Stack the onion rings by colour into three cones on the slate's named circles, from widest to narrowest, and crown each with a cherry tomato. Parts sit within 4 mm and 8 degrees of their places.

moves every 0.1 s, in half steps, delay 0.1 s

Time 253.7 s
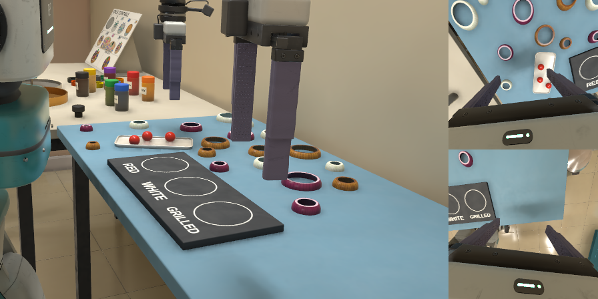C517 R512544392500600500522500402128e449477350 L471563574500600500522500402128e401478596

hold
B500500505
B499500517
B499500533
R499500502 L498500501 B499500548
R501500504 B498500559
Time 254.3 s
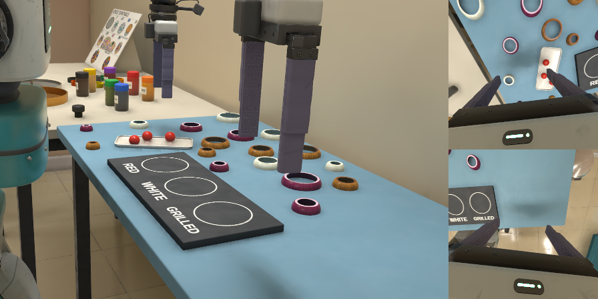C517 R515544398500600500527500404128e455477353 L465563578500600500527500404128e394478596

L498502501 B498500565
L498500501 B498500567
B498500565
B498500558
B499500547
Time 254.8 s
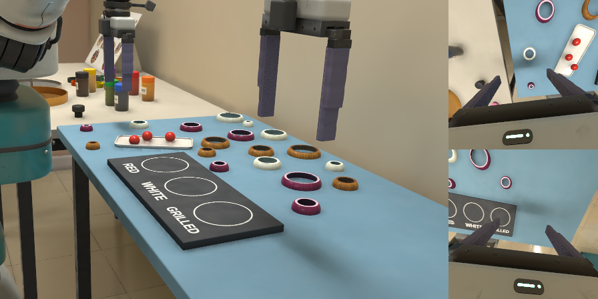C517 R528544433500600500551500414128e480476372 L431563593500600500551500414128e361478592

B499500533
R501500498 L502500499 B499500517
R501500496
L502500499
hold
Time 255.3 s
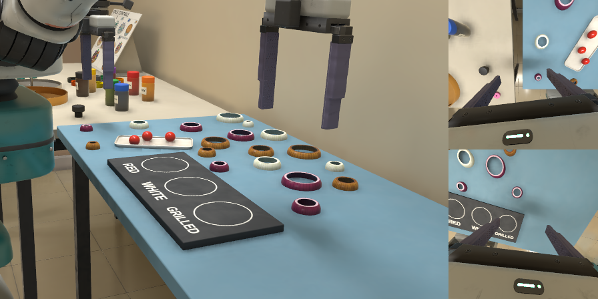C517 R530544444500600500558500419128e489477381 L420563595500600500558500419128e347478588

hold
hold
R500498500 L500498500
R500488500e500488500 L500488500e500488500
R500472500e500470500 L500472500e500470500
R500458500e500458500 L500458500e500460500
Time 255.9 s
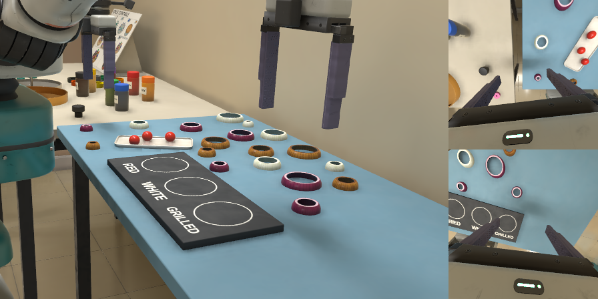C517 R530543444500600500558500419128e489476381 L421562596500600500558500419128e348477588

R500456500e500458500 L500456500e500458500
R500462500e500460500 L500464500e500460500
R500478500e500474500 L500478500e500472500
L500492500
hold
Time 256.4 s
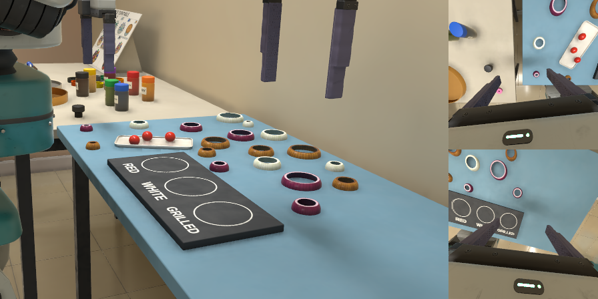C517 R530533444500600500558500419128e489465381 L421552596500600500558500419128e348467588

hold
hold
hold
L498500499
L491500502
L480500505500496500500
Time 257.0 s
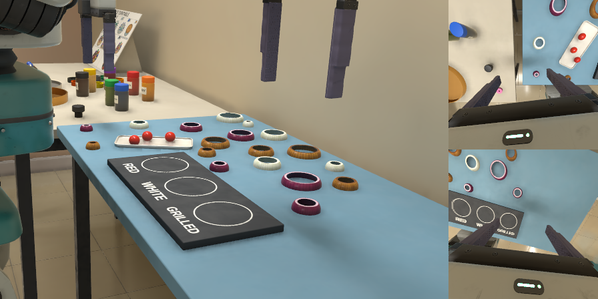C517 R530533444500600500558500419128e489466381 L421552596500600500558500419128e348467588

L467498506501494502500
L457500507501494502500
L447504505499492502500
L443508497497492503500
L443512489497494503500
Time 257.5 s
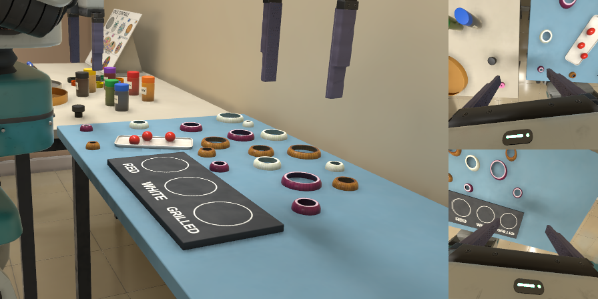C517 R530533444500600500558500419128e489466381 L412552597499600501562501421128e338472587

L448516484497494503500
L459522477497498503500
L469524469495502503500
L480524466496506501500e482572504
L493522463498508499500e490582508
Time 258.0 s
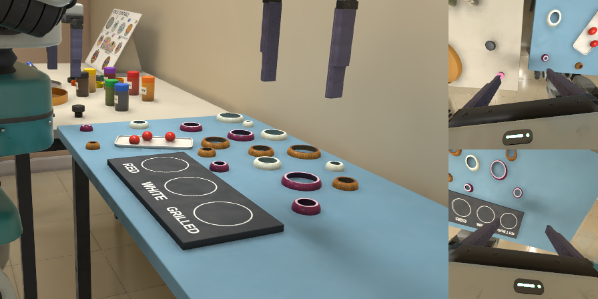C517 R530533444500600500558500419128e489466381 L398557591498600497565499424128e325489586

L503518464501510498500e505576512
L509514465502514499500e513566512
L513512468502514499500e522558510
L515506475502512499500e524548510
L516504479502510499500e522538510
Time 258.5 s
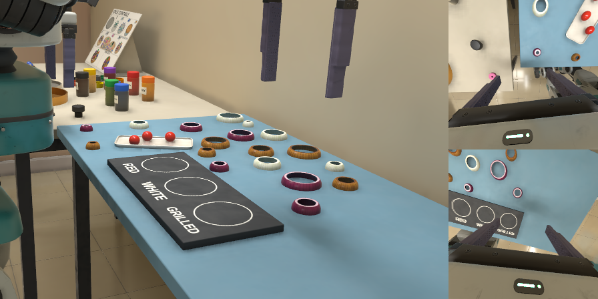C517 R530533444500600500558500419128e489465381 L400562582499600498556499417128e327508589

L512500487502508499500
L508500492502506499500
hold
L501500498
hold
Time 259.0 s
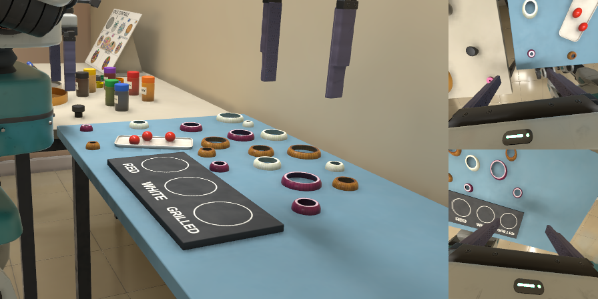C517 R530533444500600500558500419128e489466381 L403562579500600500551500414128e331515590

hold
hold
R499500496
R495506486500504500500
R491514471498510501500
R485522457497514503500
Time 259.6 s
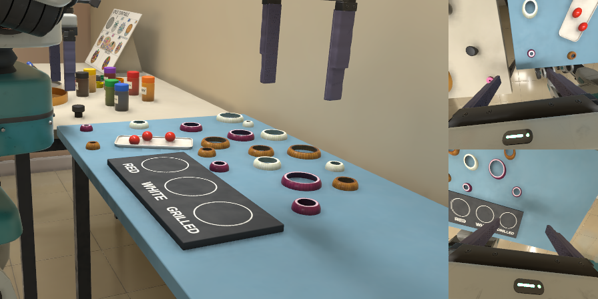C517 R529533442500600500557500418128e488466380 L402562578500600500551500414128e331515590

R476532450497516503500
R468542448497518503500
R460550454497516505500
R452558469497514505500e489570462
R448560486497512505500e497578472
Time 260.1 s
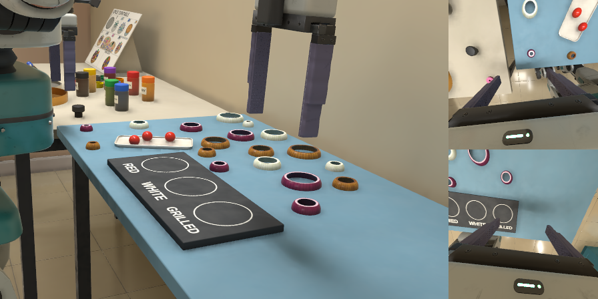C517 R521545429496600498543500410128e485481368 L402562578500600500551500414128e331515590

R448558503499508504500e503584482
R450552518e508584492
R453542531501498498500e514578504
R459534539501494496500e521572514
R467526539503494495500e519562522
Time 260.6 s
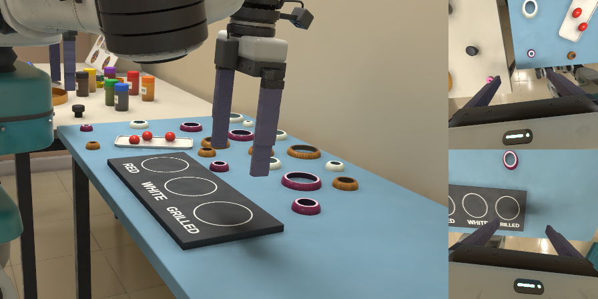C517 R508558432495600498540500408128e486503364 L402562578500600500551500414128e331514590

R474516537503494495500e518550519
R480510528503496497500e515532521
R489504518503496497500
hold
R499500502500500500500
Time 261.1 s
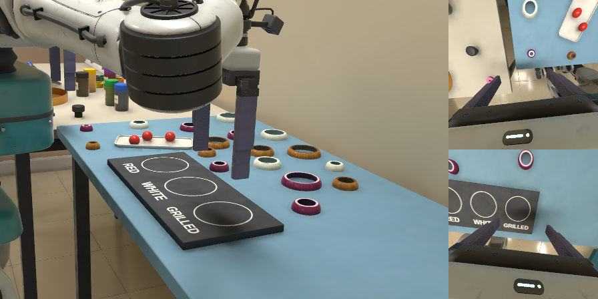C517 R502562440500600500544500410128e490514369 L402562578500600500551500414128e331515590

hold
R500500500
R500500500500500500467 L500500500500500500467
R503502503 L507502504
R508506510500498500500e509514513 L520504509501498496500
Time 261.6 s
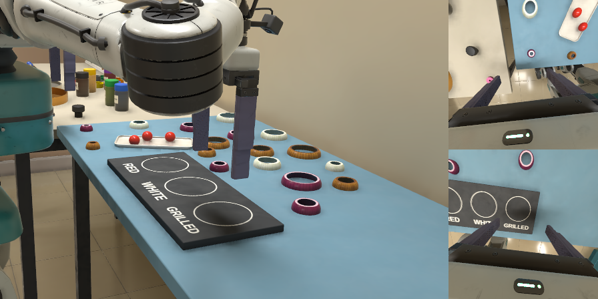C517 R502562441500600500544500410126e490515369 L403562579500600500551500414128e331515590

R515510521500496500500e520526526 L543506518504498493500e535532507
R525510531500496500500e527532538 L563508527506496491500e554534514
R532512542500494500500e533530548 L582510536506496491500e563524519
R537514549500494500500e534520550 L593512539505496489500e566512517
R538516551500494500500e532510550 L597512542507496489500e568510516
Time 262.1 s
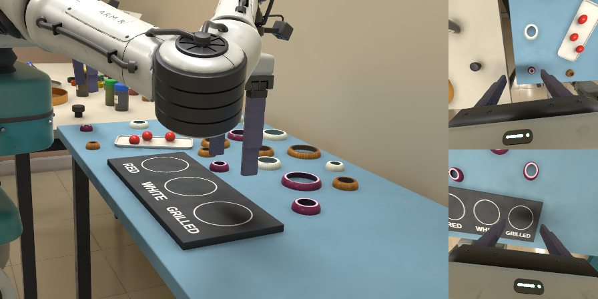C517 R508565449500600500548500412095e496522377 L419564586506600504553500415095e342522594

R538516551500494500500e530502545 L598514542507496489500e570518510
R539518549501494498500e526498542 L600514543507496487500
R539520549501494498500e524494542 L598516542507496487500
R538520551502494499500e521500545 L598516542507496487500
R538518551502494499500 L598516544507496487500
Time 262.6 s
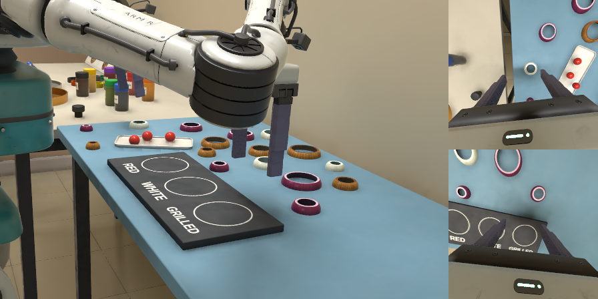C517 R519570463500600499553499415095e504523391 L445568597515598510556500417095e363527596

R539520549502494501500 L598518542509494488500
R539520549500494500500 L598518542509494490500
R539520549501494498500 L598518542507496489500
R538520551501494498500 L598518544507496487500
R538520551501494498500 L598520544509496488500
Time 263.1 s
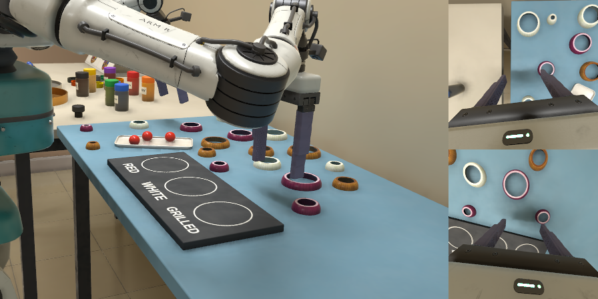C517 R529576477499600499558500418095e509526406 L472573609523596517560500420095e383530593

R538520551502492499500 L600520543509496488500
R539520549 L600520543507496487500
R539518548501494498500 L598522542507496487500
R533516546501494498500 L589524540509494488500
R529518541501494498500 L578524535509494490500
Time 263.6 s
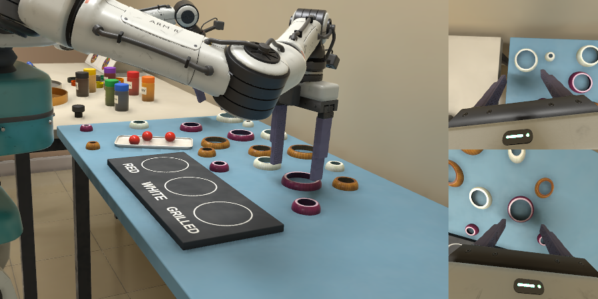C517 R540581491499600500563500422095e511527421 L499578621531592525563500422095e405528585

R523514529501494498500 L557522525506496491500
R516510519 L535518515506498493500
R506506510 L516512508
R501502502 L507506504
L501502502
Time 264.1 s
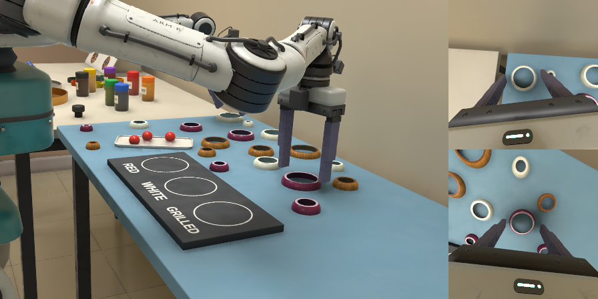C517 R544584496500600500565500424095e510527430 L510583625535589530565501424095e417525576

hold
hold
R499504502
R499508502
R499510504
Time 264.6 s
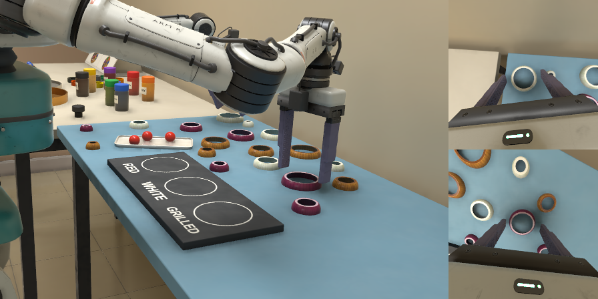C517 R544585497500600500565500424095e510527430 L511583626535589530565500424095e417525576

R499510504
R499510502
R500510500
R500510500
R500510500
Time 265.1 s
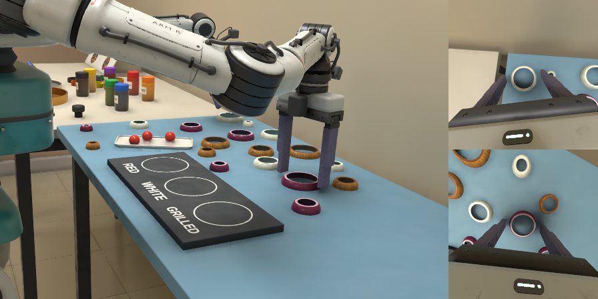C517 R544587497500600500565500424095e510528431 L510583626535589530565500424095e417525576

R500510500
R500508500
hold
hold
R500500500502498501479
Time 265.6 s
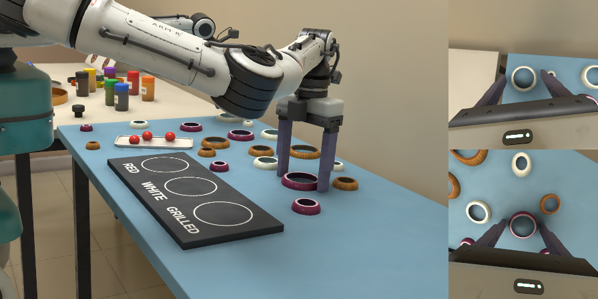C517 R544589497500600500565500424095e510529431 L510583626535589530565500424095e417525576

hold
R500500500500500500500
hold
hold
hold
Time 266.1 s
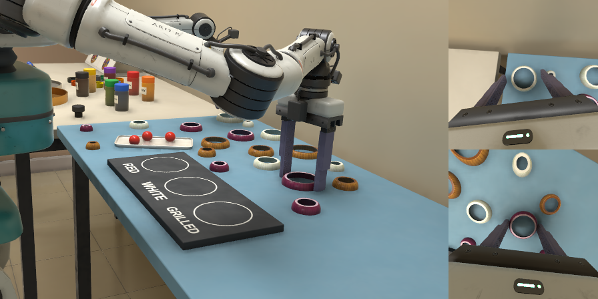C517 R544589497500600500565500424078e510529431 L510583626535589530565500424095e417525576

R500498500
R500486500
R500472500
R491466502
R479466503e505486495
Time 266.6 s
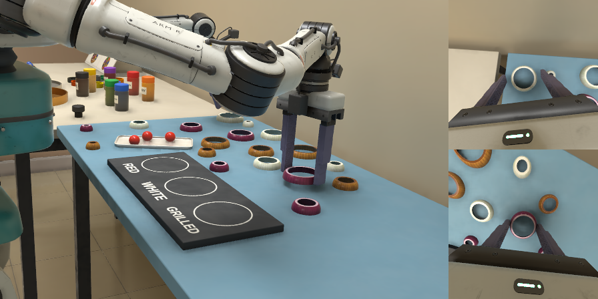C517 R544585497500600500565500424075e510528431 L510583626535589530565500424095e417525576

R457470505e504490491
R434474507
R414482511
R401486513499500502500e500500492
R397492514e505486497
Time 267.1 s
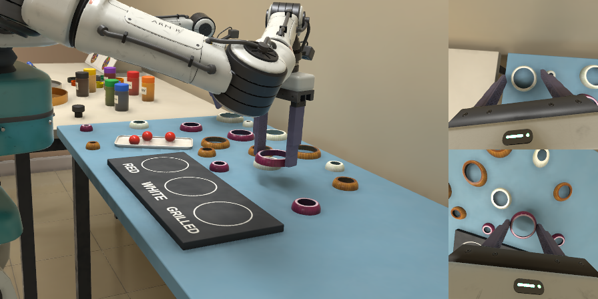C517 R527578500501600501565500424075e510527428 L510583626535589530565500424095e417525576

R397494514e506482502
R395498514e503488511
R395502514e502490517
R395506514e499496527
R395510514e493512535
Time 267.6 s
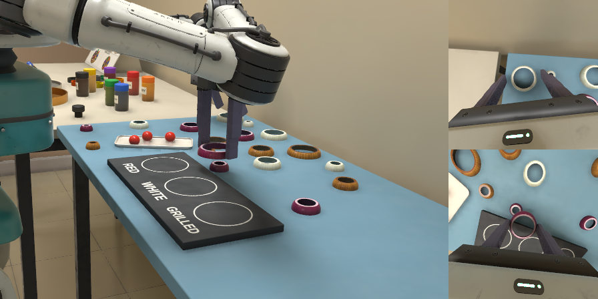C517 R498578503501600500565500424075e511524429 L510583626535589530565500424095e417525576

R405514514e490518537
R418518512e495500536
R440520509e497494526
R461516506
R481510503
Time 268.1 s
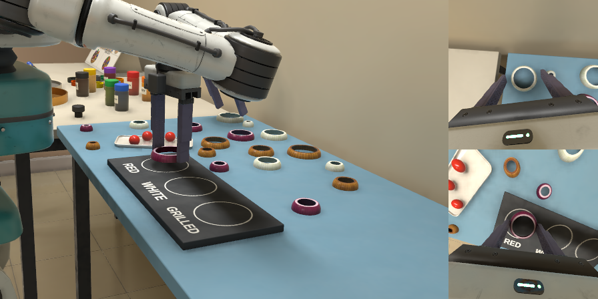C517 R477582506500600500565500424075e510525439 L510583626535589530565500424095e417525576

hold
hold
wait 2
R500502500 L500502500
R501504498 L500506500501500498500
R502506499 L500510500
